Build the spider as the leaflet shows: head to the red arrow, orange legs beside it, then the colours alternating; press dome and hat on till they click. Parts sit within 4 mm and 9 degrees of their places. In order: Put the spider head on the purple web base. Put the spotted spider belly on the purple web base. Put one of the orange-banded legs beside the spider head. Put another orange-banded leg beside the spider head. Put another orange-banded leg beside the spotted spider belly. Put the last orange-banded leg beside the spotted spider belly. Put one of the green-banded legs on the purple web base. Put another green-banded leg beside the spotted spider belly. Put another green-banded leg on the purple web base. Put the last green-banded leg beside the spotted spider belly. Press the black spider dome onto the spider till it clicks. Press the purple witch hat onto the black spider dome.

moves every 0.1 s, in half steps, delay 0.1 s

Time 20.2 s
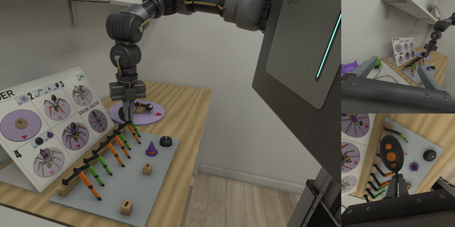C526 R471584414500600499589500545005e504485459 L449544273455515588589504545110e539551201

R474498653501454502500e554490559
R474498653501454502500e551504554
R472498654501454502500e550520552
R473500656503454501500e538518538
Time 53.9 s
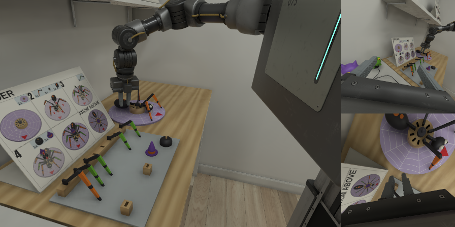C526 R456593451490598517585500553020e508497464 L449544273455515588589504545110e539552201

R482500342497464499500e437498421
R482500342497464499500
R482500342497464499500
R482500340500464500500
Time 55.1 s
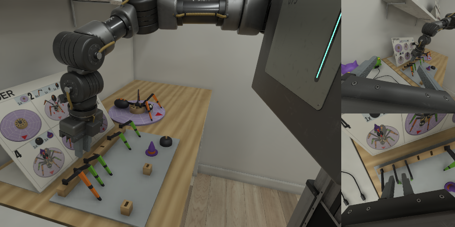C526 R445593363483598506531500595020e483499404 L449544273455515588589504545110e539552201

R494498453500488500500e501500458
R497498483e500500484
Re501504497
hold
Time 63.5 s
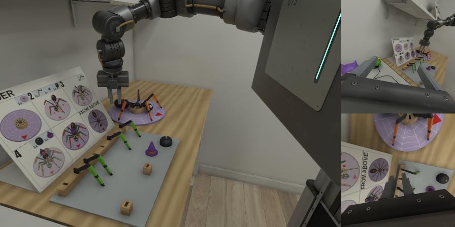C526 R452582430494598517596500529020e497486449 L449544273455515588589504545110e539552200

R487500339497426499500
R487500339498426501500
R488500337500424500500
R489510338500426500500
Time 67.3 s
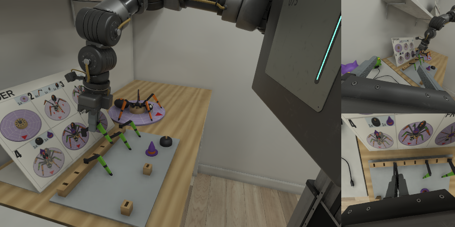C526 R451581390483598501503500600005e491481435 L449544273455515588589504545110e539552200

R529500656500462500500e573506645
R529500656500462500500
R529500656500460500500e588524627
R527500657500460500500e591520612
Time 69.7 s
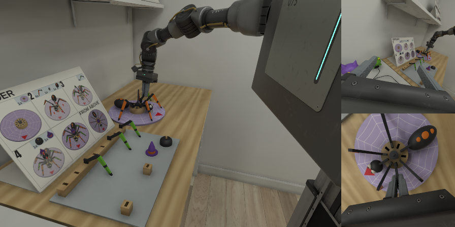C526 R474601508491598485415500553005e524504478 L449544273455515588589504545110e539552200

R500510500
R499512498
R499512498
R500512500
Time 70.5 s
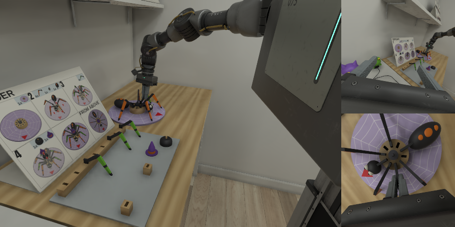C526 R473606508491598485415500553005e523508476 L449544273455515588589504545110e539552200

R500510500
hold
hold
R500502500500500500510
R500500500500500500508
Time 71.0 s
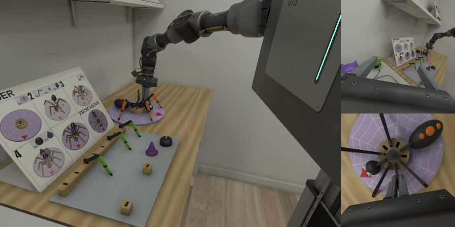C526 R473607508491598485415500553005e523509476 L449544273455515588589504545110e539552200

hold
R500496500
R500474500
R502446499
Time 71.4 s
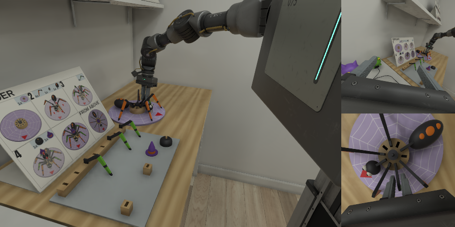C526 R473606508491598485415500553015e523508477 L449544273455515588589504545110e539552200

R501408495500506500500
R503384485499514498500
R503376464499532498500
R503390445499550498500
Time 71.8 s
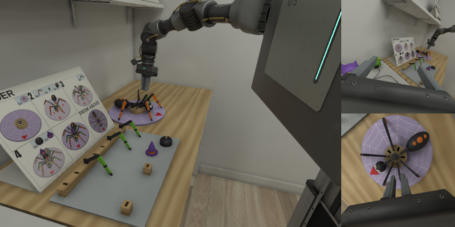C526 R474586505489598486421500561013e530493482 L449544273455515588589504545110e539552200

R505424428500566500500
R505458419500576500500
R505486416498580501500
R500496415498582501500
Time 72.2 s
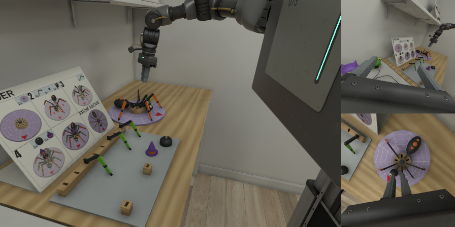C526 R474576491484598493456499590013e543489488 L449544273455515588589504545110e539552200

R500500415498582501500
R498498416498580501500
R500500415500582500500
R498500416500582500506
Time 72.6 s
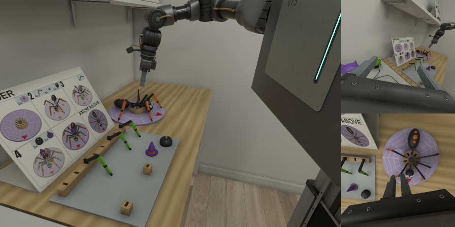C526 R474576475482598502507500600013e543490488 L449544273455515588589504545110e539552200

R496500417500582500500
R495500418498582501500
R493500419498582501500e429484460
R494500416500582500500e417472448
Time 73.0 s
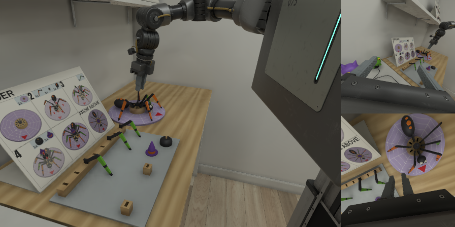C526 R473576459484598511557500582019e532489483 L449544273455515588589504545110e539552200

R493500419500582500500e414460438
R491500415500582500500e409458425
R490500418500582500500e412464419
R489498416500582500500e417470414
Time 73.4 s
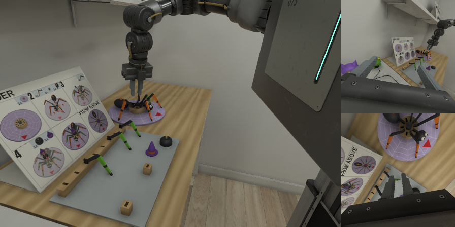C526 R471576444492598517591500542019e515482470 L449544273455515588589504545110e539552200

R488498419500582500500e426476415
R487500417500582500500e432478412
R486500418500582500500e439484413
R484500415500582500500e444492414
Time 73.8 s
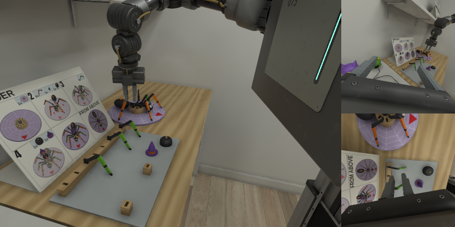C526 R469576429502598519600500491019e502478454 L449544273455515588589504545110e539552200

R482498416500582500500e451490413
R479500415500582500500e457500421
R478498416500582500500e462508425
R477500414499582498500e467512429
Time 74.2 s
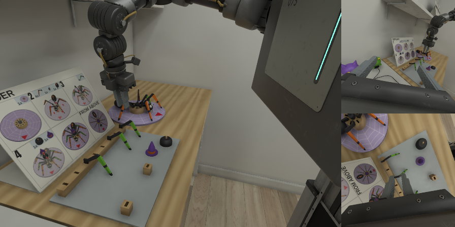C526 R465576413511598516581500441019e494478439 L449544273455515588589504545110e539552200

R475500415499582498500e471508429
R473500416500580500500
R472500415500580500500e478516437
R469502414500582500500e481518442
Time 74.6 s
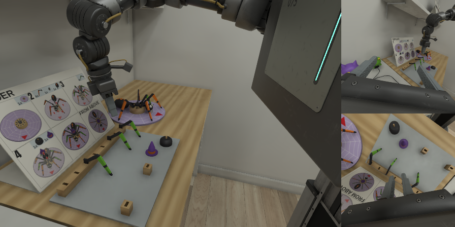C526 R460576397519598508540500408019e488480427 L449544273455515588589504545110e539552200

R467514418500582500500e481526439
R465532419500578500500e482548441
R469564430500568500500
R476588445500554500500
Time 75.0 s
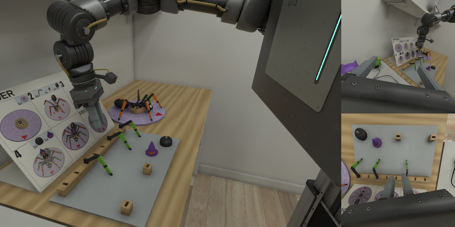C526 R453581381521598498491500400019e485488415 L449544273455515588589504545110e539552200

R484590468500534500500
R492574486
R498544497499504503500
hold
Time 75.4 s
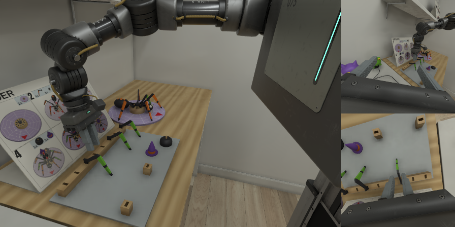C526 R451596377521598495476500403019e484500410 L448544273455515588589504545110e539552200

hold
hold
hold
R500510500
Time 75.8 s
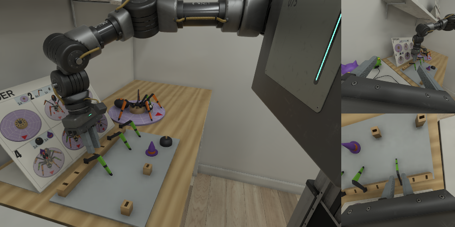C526 R451596377520598495476500403019e484500411 L449544273455515588589504545110e539552200

R500524500
R500540500
R500548500
R500546500
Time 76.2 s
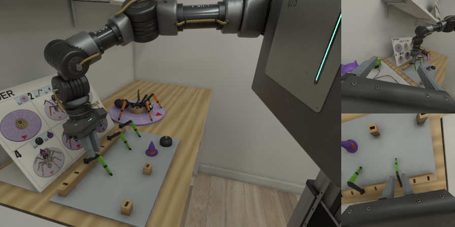C526 R451602377520598495476500403019e484505409 L449544273455515588589504545110e539552200

R500536500
R500520500
hold
hold
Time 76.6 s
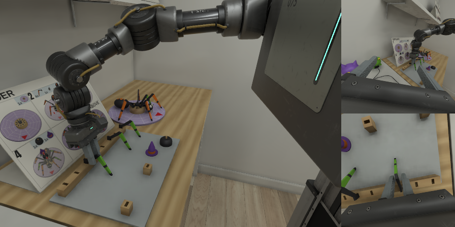C526 R451607377520598495476500403019e484508407 L449544273455515588589504545110e539552200

R501500502500500500480
hold
R500500500
hold
hold
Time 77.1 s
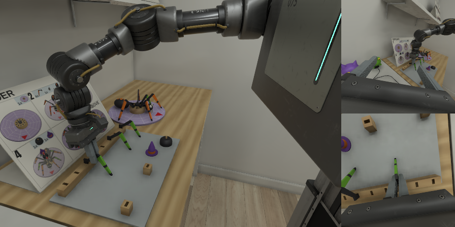C526 R451607377520598495476500403005e484508407 L449544273455515588589504545110e539552200

hold
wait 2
R500472500
R501442502
R499402510500496500500
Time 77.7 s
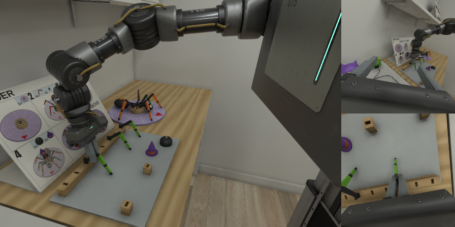C526 R451602377520598495476500403005e484505409 L448544273455515588589504545110e539552200

R502386524500486500500
R503394554499470498500
R506422584499456498500e511424547
R504458613501442497500
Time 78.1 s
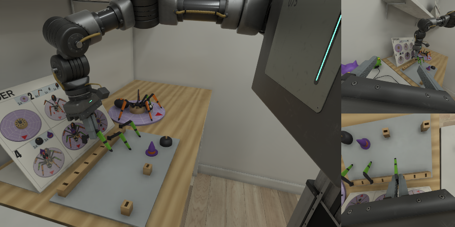C526 R451584385520598498492500400005e485491417 L449544273455515588589504545110e539552200

R505484626502434499500
R505498630500430500500
R504500631500430500500
R503498630500430500500
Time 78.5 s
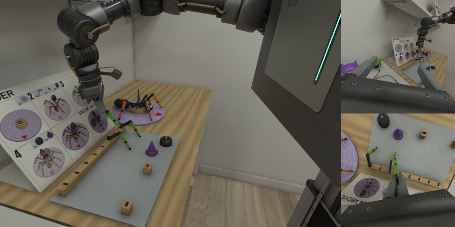C526 R453582410519598507536499407005e488484429 L449544273455515588589504545110e539552200

R503500630500428500500
R503498630500428500500e528492569
R503500630501430502500e531504574
R503500630501430502500e536510579
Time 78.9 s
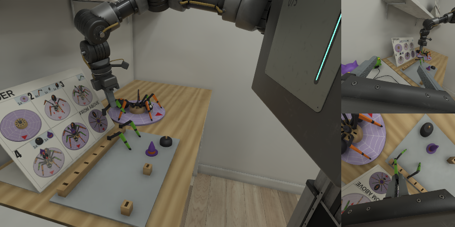C526 R453581434514598515573499432005e494482441 L449544273455515588589504545110e539552200

R501500631501428502500e543506579
R503500630500428500500e545506575
R503500630502428499500e550510575
R501498626501428502500e550512573
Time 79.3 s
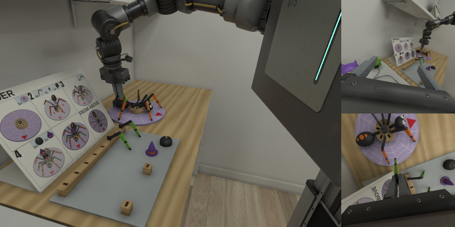C526 R454582458506598519596499473005e502484456 L449544273455515588589504545110e539552200

R501500626501430502500e555520572
R502500628501428502500e554522566
R502500628500428500500e552528558
R501500626500428500500e546528548
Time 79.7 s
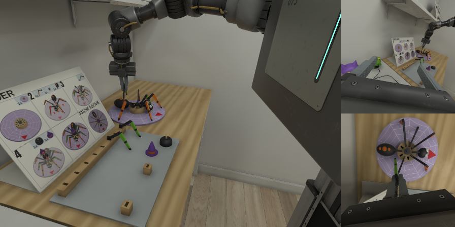C526 R454582482496598520598500518005e512488468 L449544273455515588589504545110e539552200

R501502624500430500500e539524540
R501514610501436502500e525530523
R501532594501446502500e510546510
R501564562503464501500e494562497
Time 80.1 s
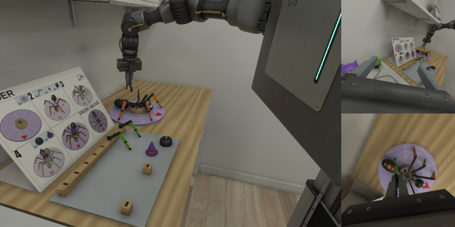C526 R454584503488598516583500556005e517494472 L449544273455515588589504545110e539552200

R499588535503480501500e487574485
R497590511501490502500
R498572501500496500500
R501542497
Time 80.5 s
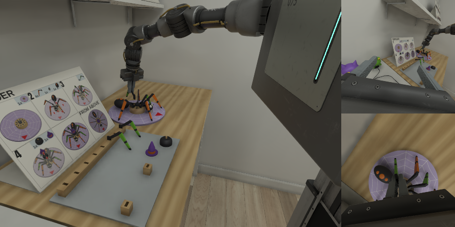C526 R455599508487598516577500564005e514506469 L448544273455515588589504545110e539552200

hold
hold
hold
hold
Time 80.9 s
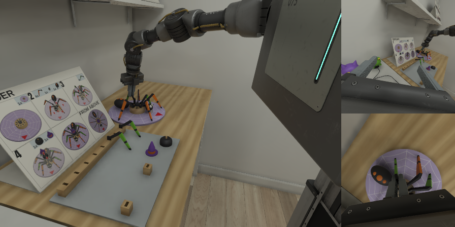C526 R455602508487598516577500564005e513508468 L449544273455515588589504545110e539552200

hold
R502502499
R502506499
R502510499
R500512500
R500512500
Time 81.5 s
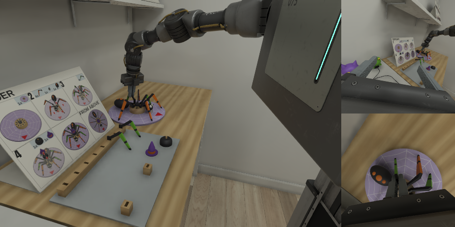C526 R455603508487598516577500564005e513509468 L449544273455515588589504545110e539552200

R500512500
R500512500
R500512500
R500512500
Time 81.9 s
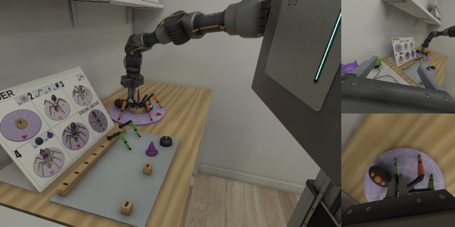C526 R455605508487598516577500564005e513511467 L449544273455515588589504545110e539552200

R500510500
hold
hold
R500500500
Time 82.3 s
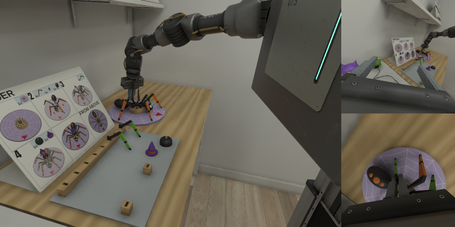C526 R455607508487598516577500564005e512512466 L449544273455515588589504545110e539552200

hold
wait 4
R500500500500500500510
R500500500500500500509
hold
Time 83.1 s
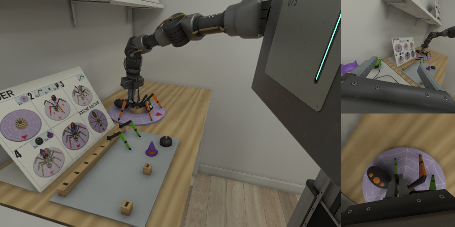C526 R455607508487598516577500564015e512512466 L449544273455515588589504545110e539552200

hold
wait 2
R502490499
R502466499
R501436497
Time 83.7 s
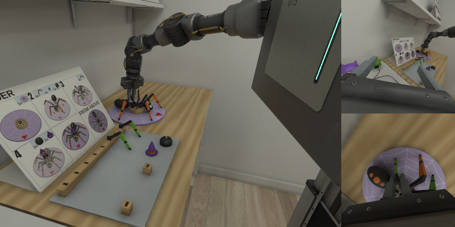C526 R455605508487598516577500564014e513511468 L449544273455515588589504545110e539552200

R501402490501498502500
R505390476502494503500
R509402451506486506500
R512434424509480508506
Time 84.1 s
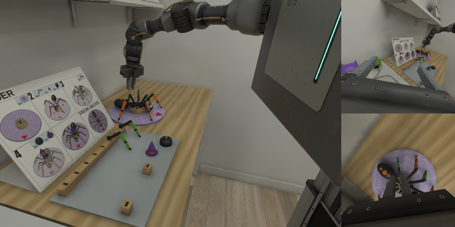C526 R455586504484597517574500567014e521496476 L449544273455515588589504545110e539552200

R513468401510474510500
R513488389511472512500
R515498381511470515500e530494520
R515498381511470515500e518494511
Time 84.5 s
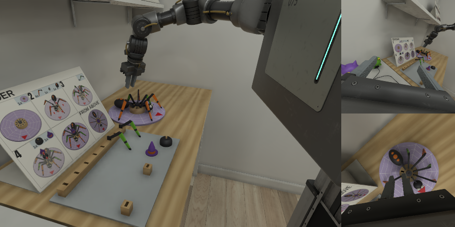C526 R458582484473594522562500579020e531492482 L449544273455515588589504545110e539552200

R515498381509470516500e507498505
R515500381509470516500e497504499
R514500379507470517500e490506494
R514504379507470517500e477508488
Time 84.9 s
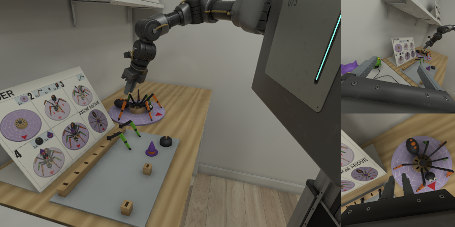C526 R460582461459589521545500589020e531492482 L449544273455515588589504545110e539552200

R514514384505470518500e473514485
R513526389504472516500
R510546409503478514500
R510560432503484510500
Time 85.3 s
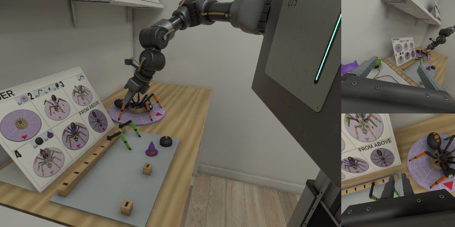C526 R462586441447583516529500596020e525496479 L449544273455515588589504545110e539552200

R505558465501490506500
R503544485
R501524497
hold
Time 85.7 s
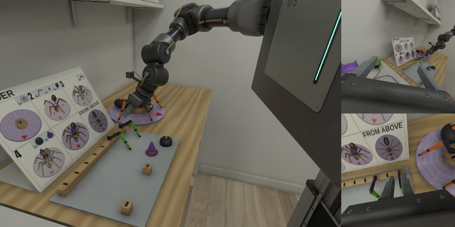C526 R463595436444582514525500597020e523503477 L449544273455515588589504545110e539552200

hold
hold
R500510500
R500524500
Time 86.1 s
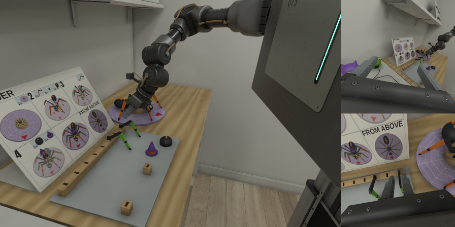C526 R463595436444582514525500597020e523504477 L449544273455515588589504545110e539552200

R501540502
R500548500
R500546500
R500538500
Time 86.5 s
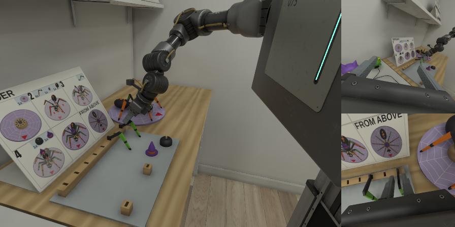C526 R463604436444582514525500597020e523509476 L449544273455515588589504545110e539552200

R500520500
hold
R502500499
R502500499500500500480
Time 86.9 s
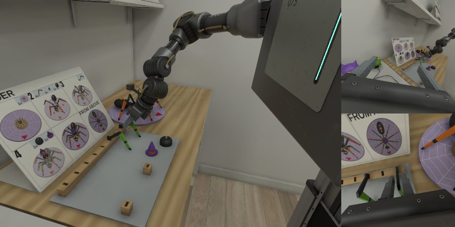C526 R463606436444582514525500597020e523511476 L449544273455515588589504545110e539552200

hold
hold
hold
hold
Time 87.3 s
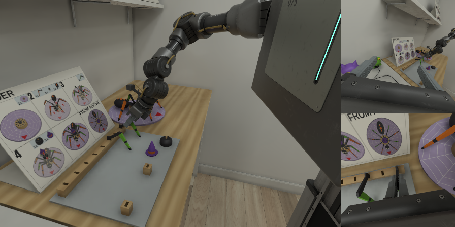C526 R463606436444582514525500597005e523511476 L449544273455515588589504545110e539552200

hold
R500478500e498480504
R499454503
R500432509500506500500
R502428520500514500500
R501448543500534500500
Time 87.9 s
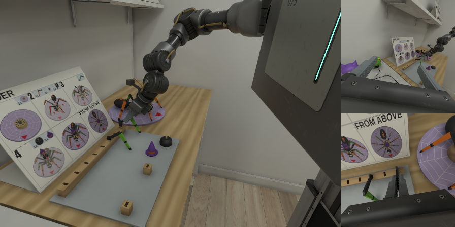C526 R463598437444582515526500596005e523504477 L449544273455515588589504545110e539552200

R501476571500554500500
R501496594502572499500e462488473
R501500607502582499500e457488469
R506498612502588499500
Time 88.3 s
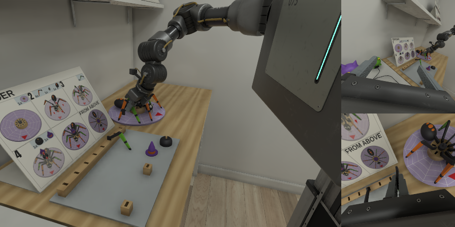C526 R464593450453582533558501582005e519501474 L449544273455515588589504545110e539552200

R509500612502590499500
R510504610502590499500e463498468
R511512604502586499500e463496468
R507522586500572500500
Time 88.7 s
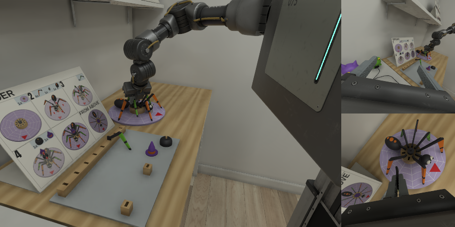C526 R465593470478582553592500538005e513500469 L449544273455515588589504545110e539552200

R506530563500554500500
R505534536500530500500
R503528517502514499500
R502516503
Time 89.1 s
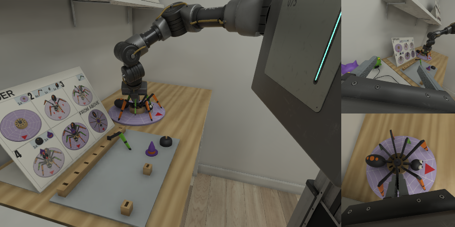C526 R466599481496582557600500507005e510504465 L449544273455515588589504545110e539552200

hold
R500500500
hold
hold
